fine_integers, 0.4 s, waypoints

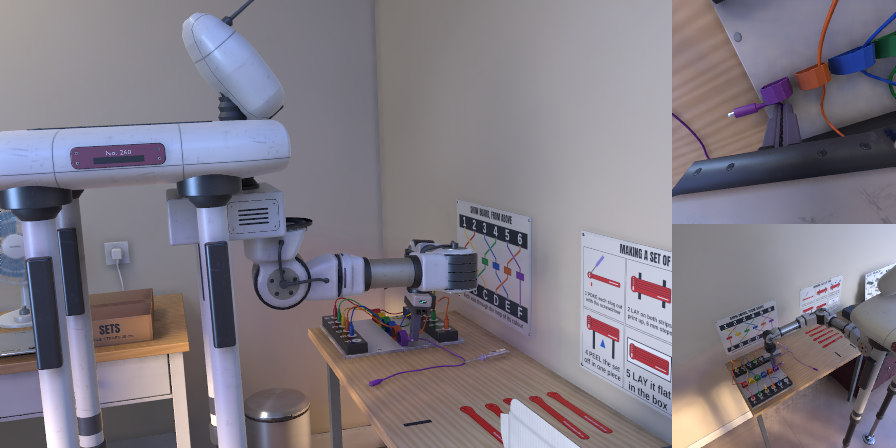R 641 366 31, -12 3 -99, 15 99 1, 2. Base. Camera 47 -1252 608, 23 96 -16, 97 -24 -5
64084,36615,3064,-2220,-30107,-254,167,0,0,0

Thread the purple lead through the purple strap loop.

63260,36617,2864,-2219,-30173,-275,0,0,19,1
